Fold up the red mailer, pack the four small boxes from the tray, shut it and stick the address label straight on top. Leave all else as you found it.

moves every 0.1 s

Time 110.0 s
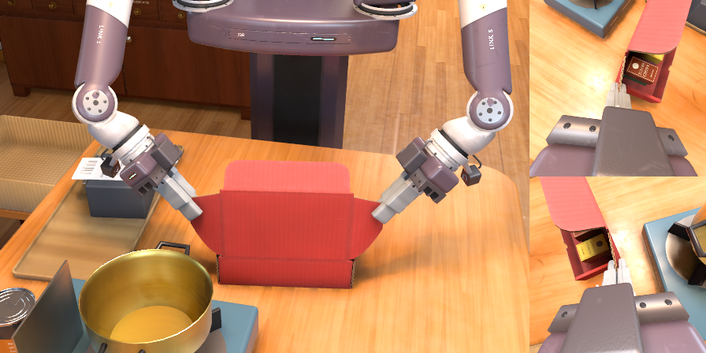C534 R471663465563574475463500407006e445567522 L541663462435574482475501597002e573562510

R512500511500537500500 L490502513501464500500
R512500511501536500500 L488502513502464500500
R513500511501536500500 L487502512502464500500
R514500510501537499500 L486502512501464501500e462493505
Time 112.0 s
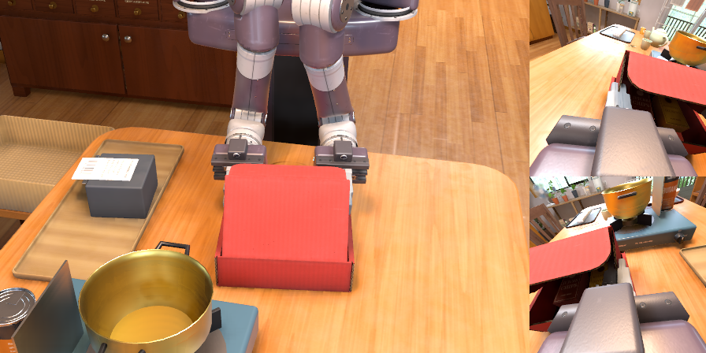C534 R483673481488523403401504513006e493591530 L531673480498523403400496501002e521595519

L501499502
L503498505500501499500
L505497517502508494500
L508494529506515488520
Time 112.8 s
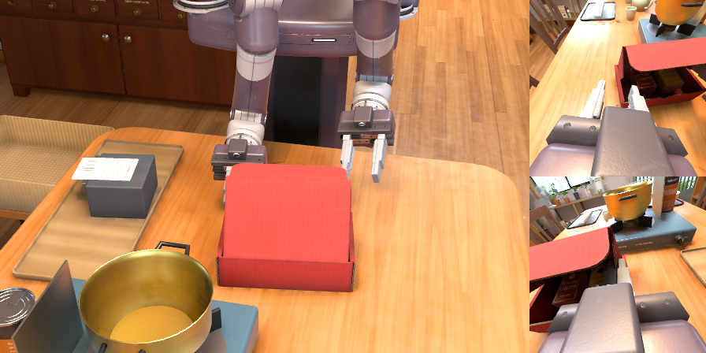C534 R483672481489520403401503512006e493593529 L539664493479545413409523534044e544577513

R498507505491497503500 L489468504507521470500
R498507504492498502500 L483472501506521471500
R499505503495499501500 L476478497507522472500
L471486495508522473500
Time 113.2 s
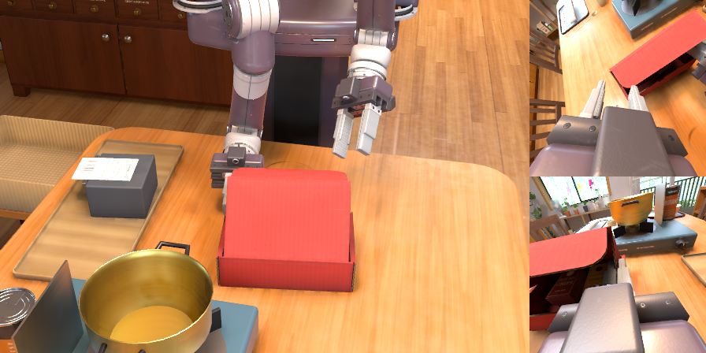C534 R482675482492509401400501509006e492603530 L533653494477563426439550561044e542549523

L463493493510524475500
R500500501 L457500492511525477500
L453505492512525477500
L456506493511523479500
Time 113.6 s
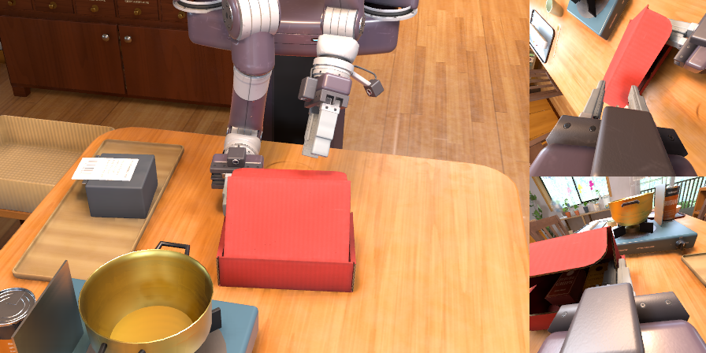C534 R482675483492508401400501509006e492603530 L516653490479580444484553583044e533538533

L471503497508515487500
L490500501
hold
R501500501500500500500 L501499501500501500500
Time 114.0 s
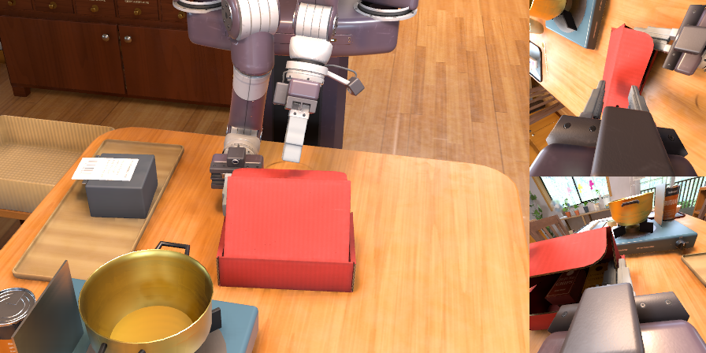C534 R482675483492509401400501508006e492603530 L508654489482586453501548588044e530538535

hold
hold
L501500501
hold
L500505497
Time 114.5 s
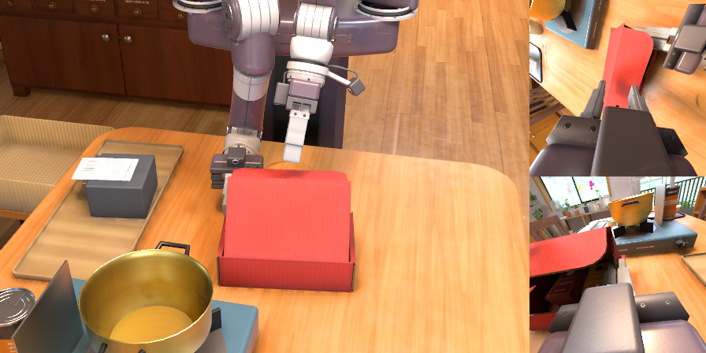C534 R482675483492508401400501509006e492603530 L508654489482587453502548588044e530538535

L500515488
L500520485500500500497
L498518489
R499500501500500500518 L498512495
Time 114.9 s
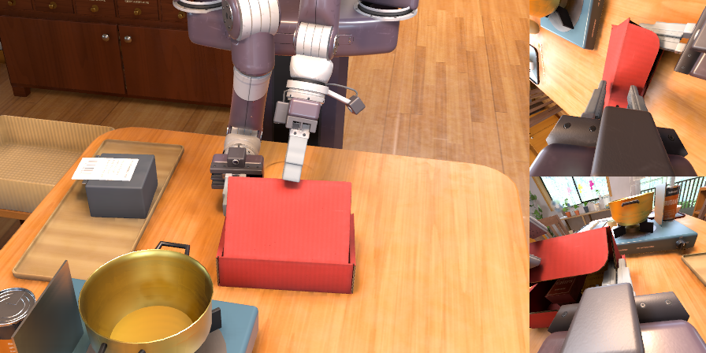C534 R482675483492508401400501508006e492603530 L508661484482587453502548588041e528544529

R497499502
R496499511503497502500
R498499526509493506500
R495500527515487509500
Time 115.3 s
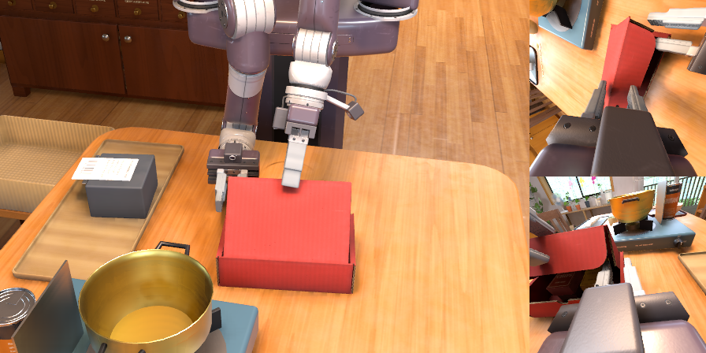C534 R481675488496514401400497504024e490601530 L508662483482587453502548588041e528546528

R489499514519481510500
R484498501521476509516 L499500500
R484497496521474509500
R487497495520473510530
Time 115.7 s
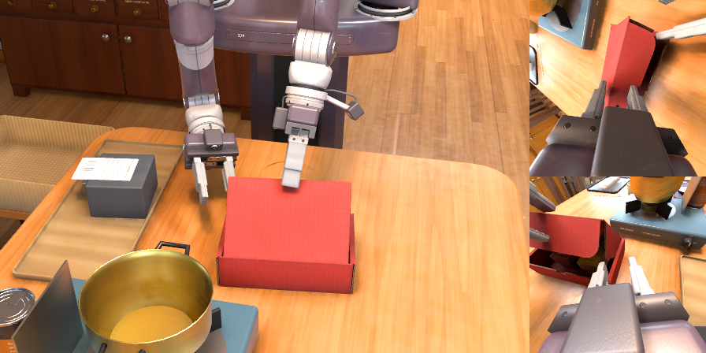C534 R476675490517539410404487476040e463584525 L508662484482587453502548588041e528546528

R491498495519472511500
R495500493517470511500
R498502491516470511500
R500503489515469512500
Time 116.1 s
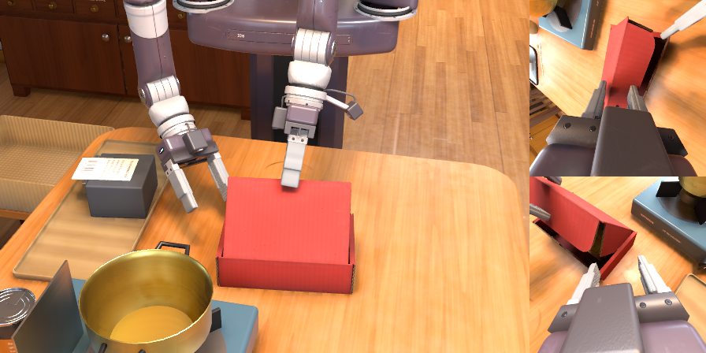C534 R473676487544566439427486433070e449569527 L507662484482587453502548588041e528546528

R503504488513468512500
R504504488512469511500
R504505487512470511500
R504507488512472511500
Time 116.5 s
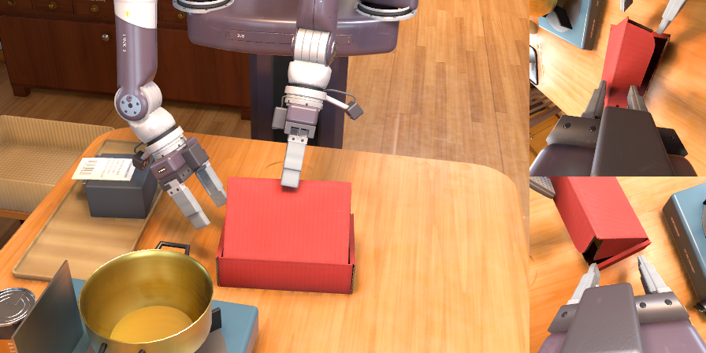C534 R475677481551582474466491406070e450566523 L507662484482587453502548588041e528546528

R504510490511475510500
R504514494507482507500
R505518499503492503500
R504515501501498501500
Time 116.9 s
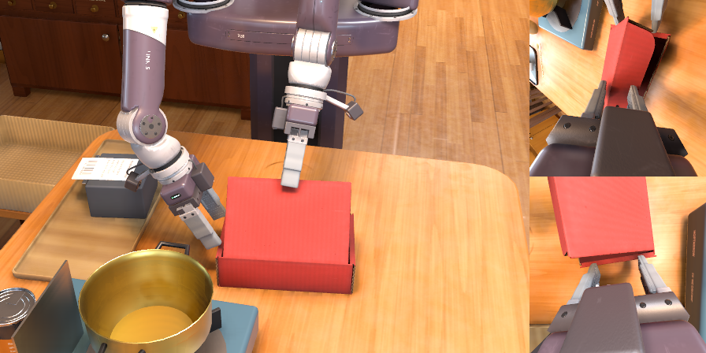C534 R476682478547588496492499400070e455574518 L507662483482587453502548588041e528545528

R503507502
R502506502
hold
hold
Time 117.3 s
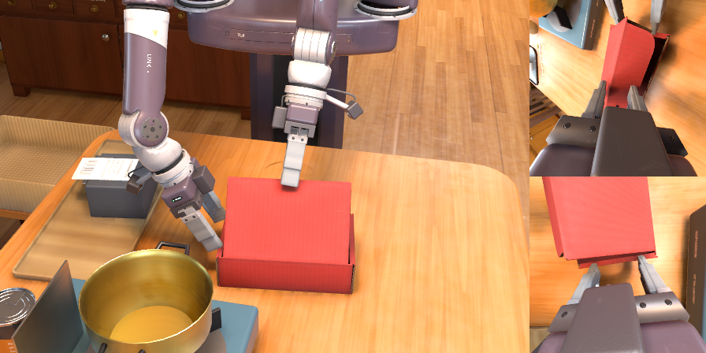C534 R477684478547588495492499400070e454575518 L507662484482587453502548588041e528546528

hold
L501507501499501500497
L502515503498502501500
L502520504496501501500
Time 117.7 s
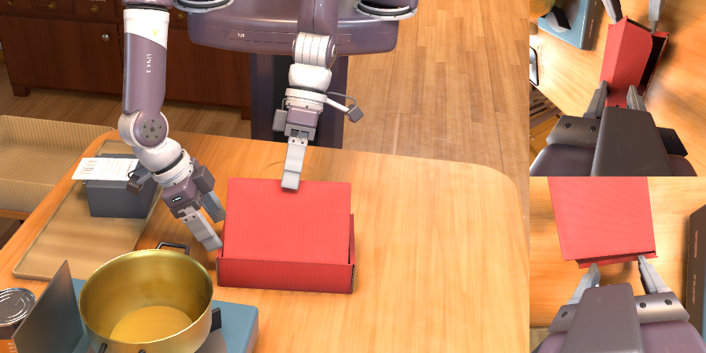C534 R477684478547588495492499400070e454575518 L507664484482586453503549587038e527548527

L501522504495500500500
L501522503495500500500
L500519502496500500500
L501512500
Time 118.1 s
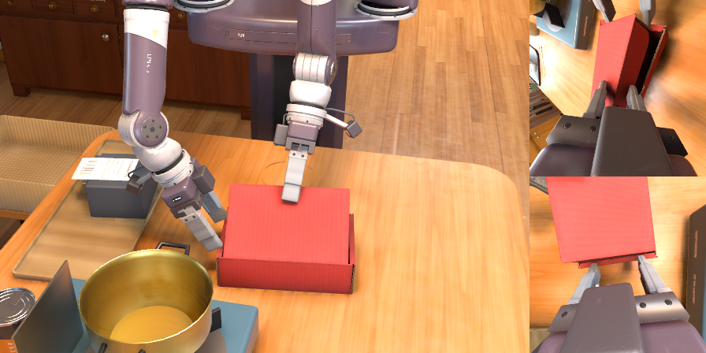C534 R477684478547588495492499400070e455575518 L508673486481582446503555584038e523556524

hold
hold
L500501499500500500503
hold
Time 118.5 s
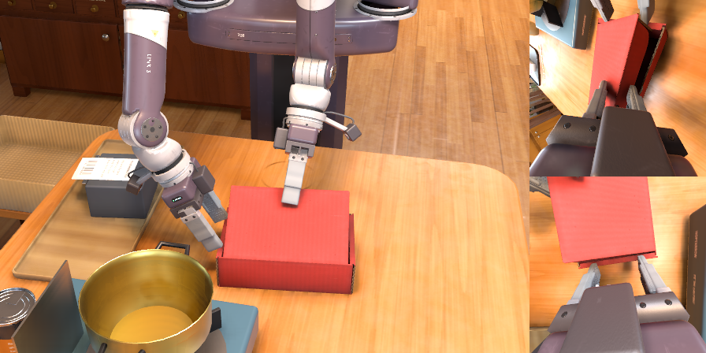C534 R477684478547588495492499400070e454575518 L508674486481582446503555583040e522558523

hold
L501507500498500501497
L501513503496500500500
L501510512497499499500
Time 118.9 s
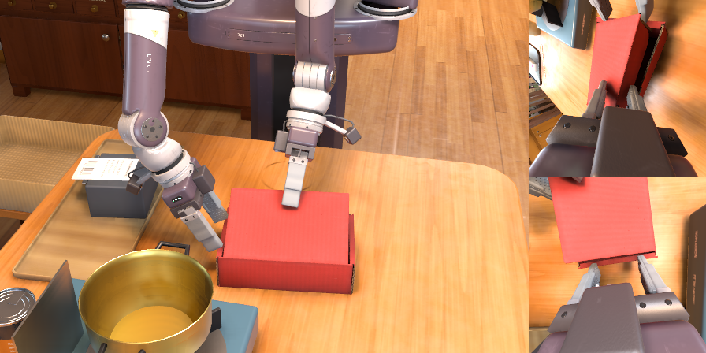C534 R477684478547588495492499400070e454575518 L508676487481581444503558582039e521561523

R500503502501500501500 L501505519498499497497
R488486506498500501500 L501511516
R472470511493499501500 L501521508501500499523
R458468519484496502500 L501525504
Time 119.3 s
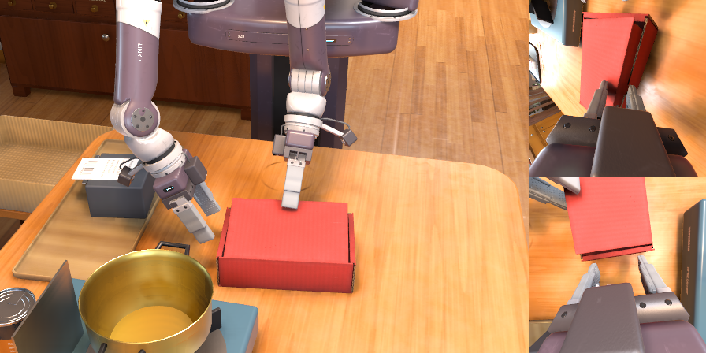C534 R471678479547588491493494400070e451569521 L508682492484580443503559581045e516566524

R450480529477492502464 L501521502
R446488533474490503500 L501516502
R444490532473490503500 L501511502
R444490531473491503500 L501506501
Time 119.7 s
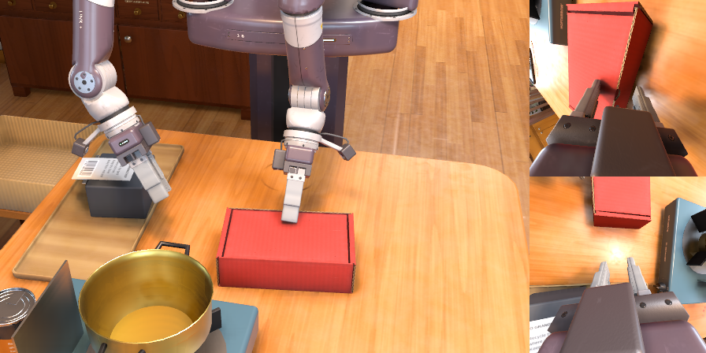C534 R449672491546582466506459409034e433560533 L508688492484580442503559581060e515573522

R444490531473491503500
R445490530473491504500
R444490530472490504500
R444490530472490503500
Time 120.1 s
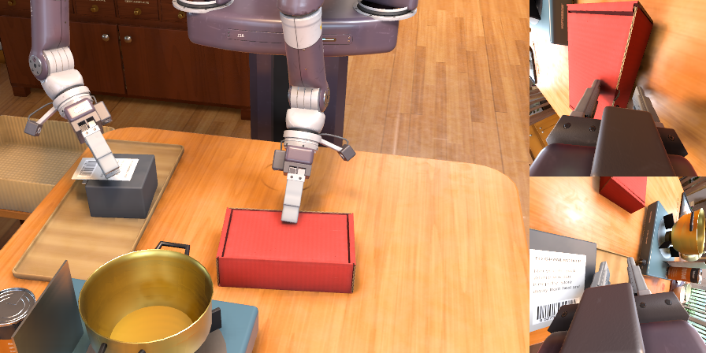C534 R425668504549566443520428433034e412564550 L508688492484579441503560580060e515573522

R445490530473490503500
R445490530473491503500
R444490530472491503500
R446493530472490503500
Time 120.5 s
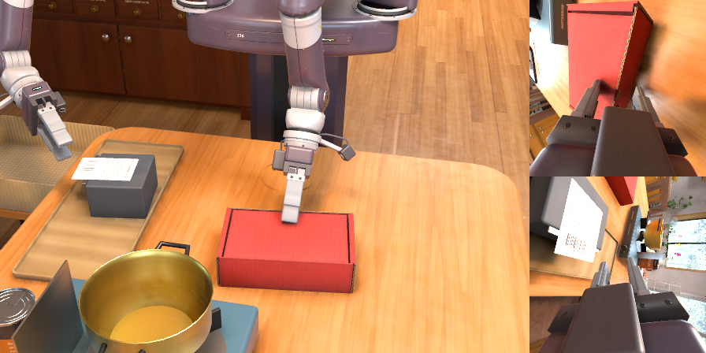C534 R401664516556542429530410470034e395577568 L508688492484579441503560580060e515574522

R452500530474490503500
R482521520482494502500
R513539507492497500500
R519530500
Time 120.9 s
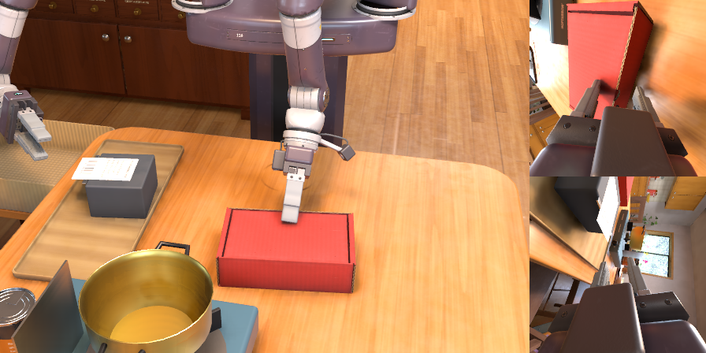C534 R391671524562524426534406498034e390598576 L508688492484579441503560580060e515574522

R510512499500500500500
hold
hold
R516505499 L500485502505504506500
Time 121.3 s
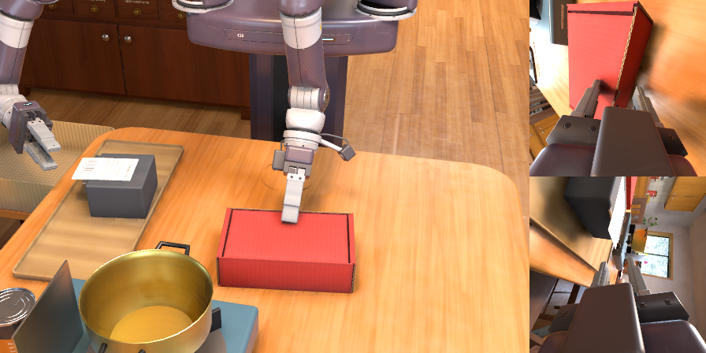C534 R393674524562524426534406498034e390601576 L508688492484579441503560580060e515574522

R531510498 L501466501508508510500
R536508498 L506457496509505506500
R530504500500500500466 L512462493509501499460
R518502500 L516474488511498494460
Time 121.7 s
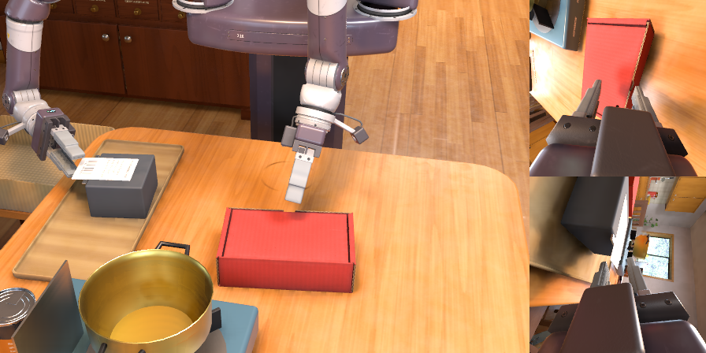C534 R406678523562524426534406498029e392600574 L510674491475584452504551586042e527556522

R507501499500500500500 L518485484513497492460
R503502499 L520491483514498491480
R502503500 L522493482514498491500
R503495500 L522493482514498492500
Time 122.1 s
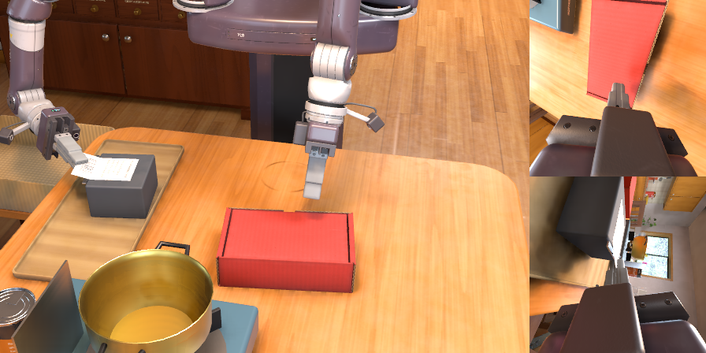C534 R407677523563523425532405498000e392599573 L518670484487594469507532594000e534549522

R503483500 L521493483515499492500
R502471501 L522492483516500493500
R501465501 L524493485515499494500
R500461502 L515495492
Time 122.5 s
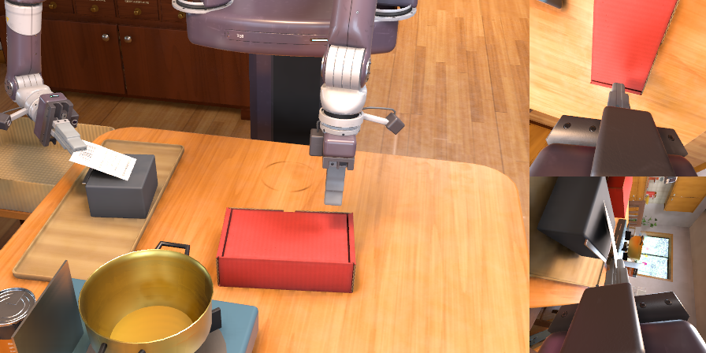C534 R408668523562525426534406497000e393588573 L527667477497599490507510599000e540551518

R502463500 L506497498503500498500
R518476491499500500500
R537491481
R547498475e513492470 Le499501500
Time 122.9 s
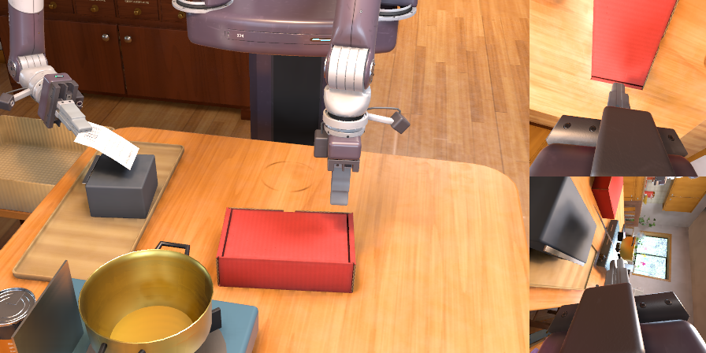C534 R415658519562524425534406498000e397578570 L528666476498600493508507599000e540551517

R548500475
R548500476
R548500476500501500500
R547500477
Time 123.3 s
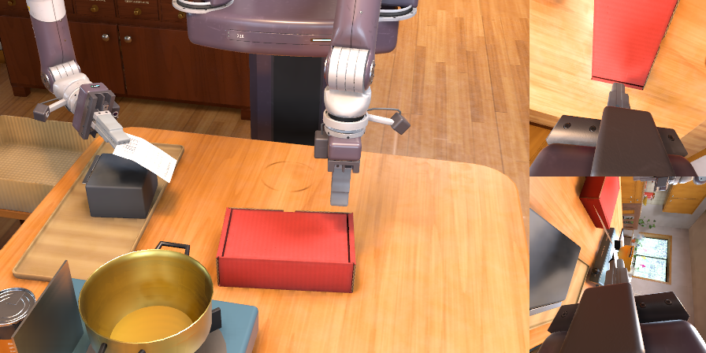C534 R432658510562524425534406498000e404575556 L528666476498600493508507599000e540551518

R548500476 L501500501
R547501476
R548501476
R548500476499501500500
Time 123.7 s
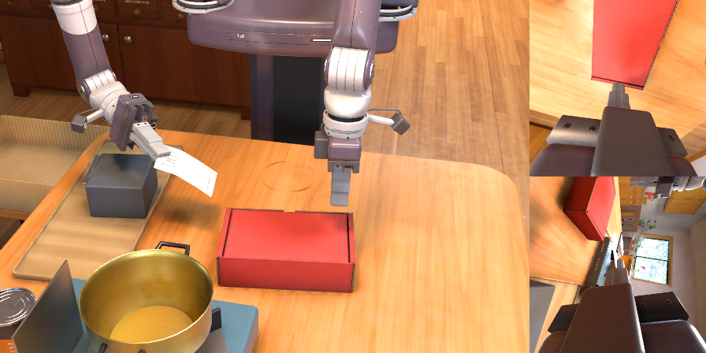C534 R454658498561525425534406497000e418576542 L528666476498600493508507599000e540551518

R548500476
R547500476
R548501475
R547500475500501500500
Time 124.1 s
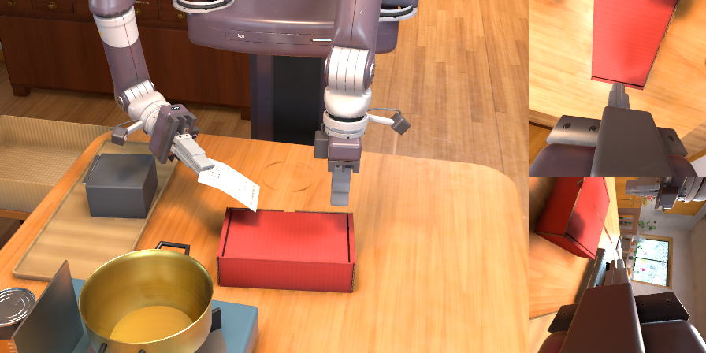C534 R472659489561524425534406498000e438576530 L528666476498600493508507599000e540551518

R547500476
R547500476
R545501477
R529500485 L500499501
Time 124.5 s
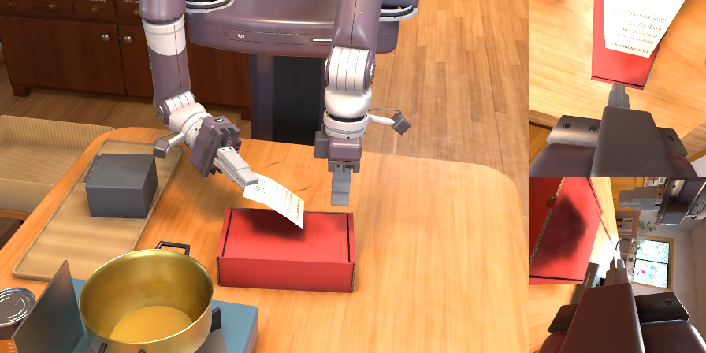C534 R494659477560524424534406497000e458577524 L528666476498600493508507599000e540551518

R512499495
hold
hold
hold
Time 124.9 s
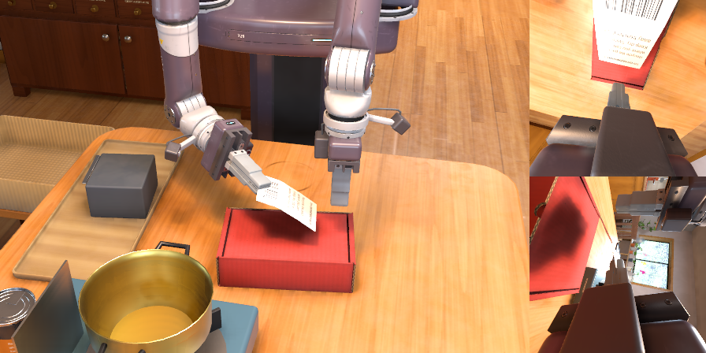C534 R496659476560524424534406497000e461577524 L528666476498600493508507599000e540551518

hold
hold
L501499501
hold
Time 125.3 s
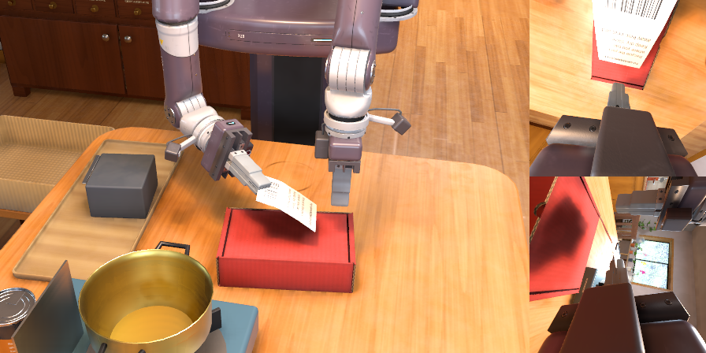C534 R497659476560524424534406497000e461577524 L528666476498600493508507599000e540551518

hold
hold
R502514504500499500500 L494506501
R503528506 L487512502500500501500
R501529505500499500500 L483515502
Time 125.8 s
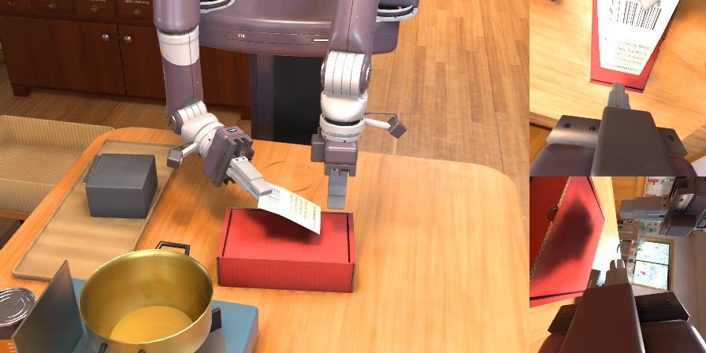C534 R497665477561524425534406498000e461582523 L526669476498600493508507599000e538553517

R498521503500499501500 L484515502
R495518502500500504500 L484514502
R494519503501500507500 L485515503
R494519502501500509500 L486516502
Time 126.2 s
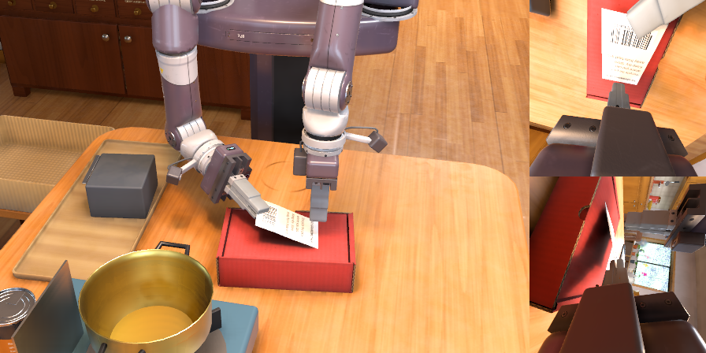C534 R496674477560527425539408498000e460590522 L519676477498600493508507599000e533559515

R495517501501500510500 L489517501
R497510501 L493519501
R500503501500500503516 L497520501
R500498501 L500513501
